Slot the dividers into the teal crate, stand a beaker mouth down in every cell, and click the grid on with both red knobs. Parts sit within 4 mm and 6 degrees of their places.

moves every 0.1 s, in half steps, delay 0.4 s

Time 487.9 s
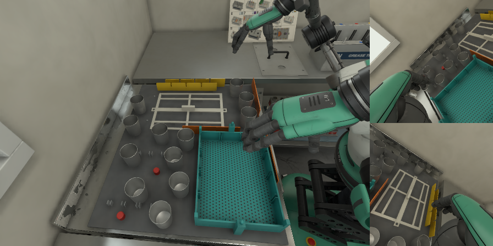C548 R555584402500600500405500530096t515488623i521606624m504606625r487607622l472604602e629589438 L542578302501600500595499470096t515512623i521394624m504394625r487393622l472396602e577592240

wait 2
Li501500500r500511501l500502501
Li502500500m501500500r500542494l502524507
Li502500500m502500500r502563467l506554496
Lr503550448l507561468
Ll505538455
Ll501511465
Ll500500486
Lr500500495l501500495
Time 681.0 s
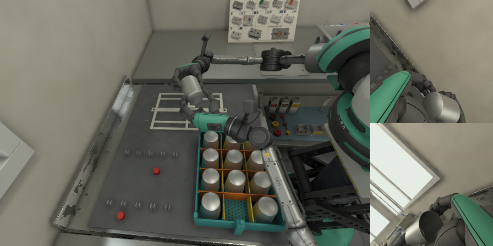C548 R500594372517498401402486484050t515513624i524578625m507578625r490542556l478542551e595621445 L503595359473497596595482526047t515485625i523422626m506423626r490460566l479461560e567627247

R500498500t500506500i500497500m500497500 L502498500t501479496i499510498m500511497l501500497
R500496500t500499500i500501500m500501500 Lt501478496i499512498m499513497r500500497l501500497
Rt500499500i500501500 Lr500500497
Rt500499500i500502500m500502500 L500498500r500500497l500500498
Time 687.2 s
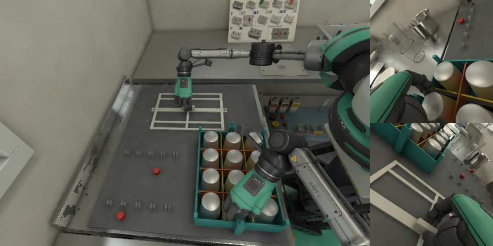C548 R497648405501600500490500401009t515534625i524558626m507559626r490540566l478539560e578607437 L529636293501600497577501563049t516487624i524423625m507423626r490457556l478458551e570583228

R500460500i499491497r500500497 L498466500r500500504
R500432500t502518493r500500497l500500498 L496450500500502500500r500500502l500500502
R502414500m499491496r500500497l500500498 L484446500500504500500r500500502
R502406498 L466458499500510500500t500499500r500500502l501500502e504480498
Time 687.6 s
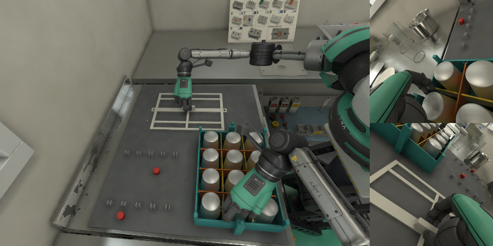C548 R498649406501600501490501401007t515536624i523558625m506558624r490540563l479539556e578607437 L529635293501600497577501563066t515494624i524413625m507413625r490459561l478460555e570583228

R507412485500506500500m499490495r500501498l500501498 L440476500500516500500
R513426467500516500500 L420494500502520500500r500501501
R522448443500530500500e525494530 L409506499502524500500
R534464418500544500500r499501499l500501499e536502537 L405510500500526502500
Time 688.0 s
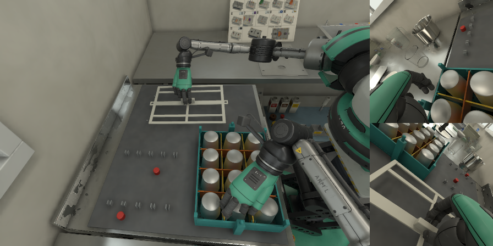C548 R498635406501600501490501401007t515536624i524558625m506558625r490539559l479539553e577603437 L527626293501600497579501562066t515494624i523413625m507413625r490459564l478460558e570580228

R542476401500552500500e536506535 L405510500500526502500
R545480393498556500500e529504525 L403508500502524502500
R545482393498558500500r500502499l500501499 L403510498502524502500
R545482393498558500500 L403510500500526502500
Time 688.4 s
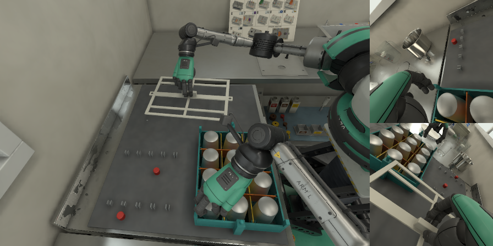C548 R500622398501600501475501403007t515536624i524558625m506558625r490540557l479540552e579599440 L511625293502600498587500550066t515494624i523413625m507413625r490460566l479460559e569579229

R545482393498556500500 L403510500500526502500e479502526
R545482391498556500500 L403510500502526502500
R545480393498558500500 L403508500502526502500
R545482393498558500500 L405512500502526502500
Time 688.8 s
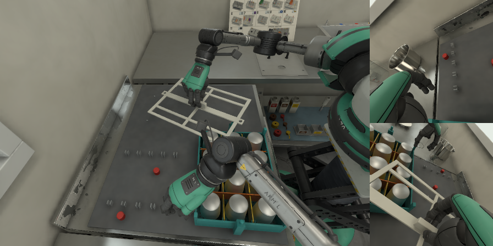C548 R509618377500600501440501420007t515536624i524558625m506558625r490542556l478542551e584600445 L491627293501600498594499534066t515494624i523413625m507413625r490460566l479460559e566580232

R543482393498558500500 L404512502502524502500
R543482391500558500500 L402510502500524502500
R545482393500556500500e434462388 L406512502500524502500
R543484395498556500500e444456381 L409514499500524504500
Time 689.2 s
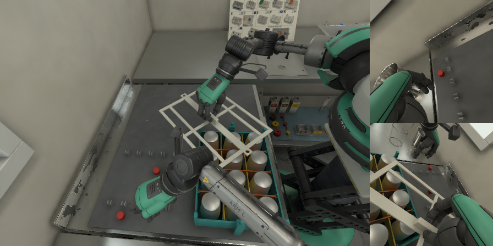C548 R518615356500600500414500449007t515536624i524558625m506558625r490543556l478542551e579597440 L472629293502600499599498516066t515494624i523413625m507413625r490460566l479460559e561581239

R539494408498550500500e461446393 L424524500502520502500
R531512428500540500500e477444416 L444534502502514502500
R520524456500526500500e491456449 L468540501500508502500
R510530479e498476478 L488538501
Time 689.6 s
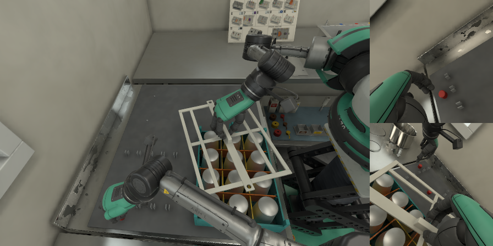C548 R527612334499600500401499485007t515536624i524558625m506558625r490543556l478542551e566591422 L453631293502600499600498500066t515494624i523413625m507413625r490460566l479460559e553585251

R503522494498504498500e502488496 L496524502
L500512500
hold
hold
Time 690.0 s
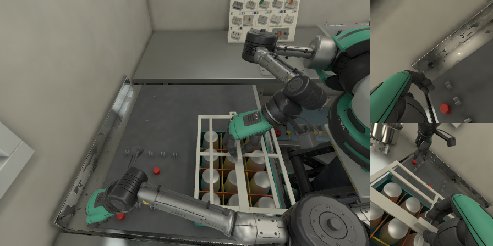C548 R532615321499600500401499510007t515536624i524558625m506558625r490543556l478542551e560582405 L443638293502600500600498490066t515494624i523413625m507413625r490460566l479460559e548589267

hold
R500514500502498502500e502488498 L500512502t500494500i500506500m499506500
R500530500505498506500e502482498 L500524502t500488500i500512500m499511500
R500536500e502488498 L502536502t500488500i500512500m500512500
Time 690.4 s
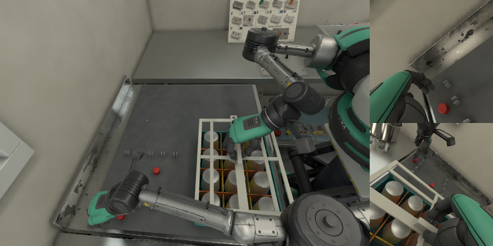C548 R533617321500600500401500511007t515536624i524558625m506558625r490543556l478542551e561580404 L443640293501600500600499491066t515494624i523413625m507413625r490460566l479460559e548590268

R500528500 L502536500t500489500i500511500m500512500
R500514500 L500530500500502502500t500492500i500505500m500504500
R502506500 L502524502t500498500i500504500m500504500
L500516500t500498500
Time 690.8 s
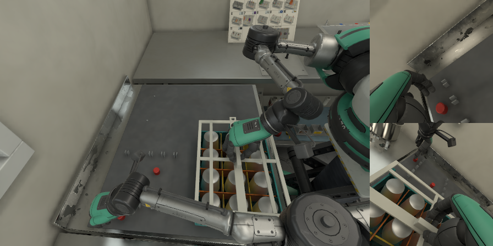C548 R532620321498600501401498510007t515536624i524558625m506558625r490543556l478542551e561578404 L443643293501600500600499491055t515488624i523419625m506418625r490460566l479460559e548591268

Lt500497500i500503500m500503500
Lt500499500i500501500m500501500
L502498500t500495499i500503499m500502499
Lt499500500i500499500m500500501
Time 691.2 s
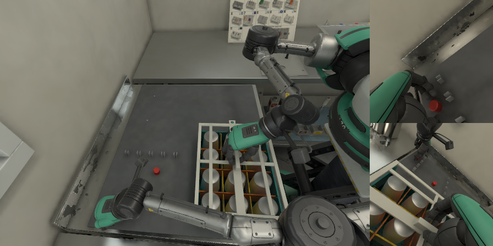C548 R532624321497600502401497510007t515536624i524558625m506558625r490543556l478542551e561579404 L443650293500600500599500490034t515478624i523429625m506428625r490460566l479460559e549594268

R502498500502500500500 Lt500501500
Lm500499501
hold
R500502500
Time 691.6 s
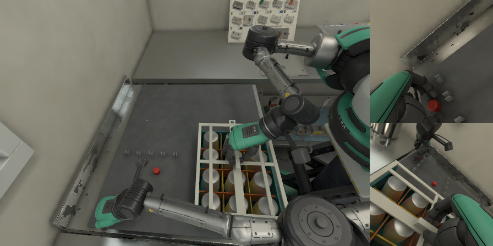C548 R532624321497600502401497510007t515536624i524558625m506558625r490543556l478542551e561579404 L443650293500600500599500490028t515474624i523432625m506431624r490460566l479460559e549595268

R500506500
R500510500
R500512502
R500510502498502502500
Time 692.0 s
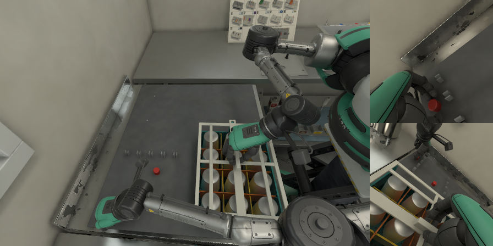C548 R533624321498600503401497510007t515536624i524558625m506558625r490543556l478542551e561579404 L443650293500600500599500490031t515476624i523430625m506430626r490460566l479460559e549595268

hold
R502500500500500500500
hold
hold
